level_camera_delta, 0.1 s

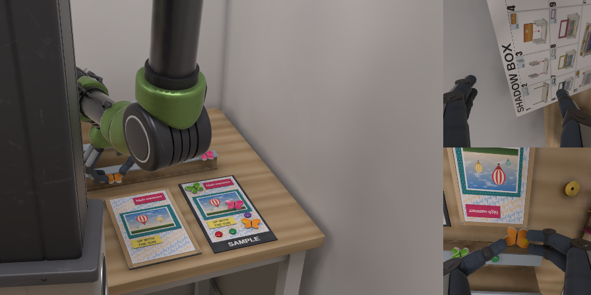R -199 687 998, 0 100 0, -86 0 -50, 28, tips 0 -23 129, 12 21 131, -12 22 130. L -710 455 1053, -31 71 63, 1 66 -75, 126, tips 0 75 145, 12 -74 147, -12 -74 147. Camera 740, 3 51 86, 100 -5 0

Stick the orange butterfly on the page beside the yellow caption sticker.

R552509451500511500485t500504499i500498499m500496498 L500500500
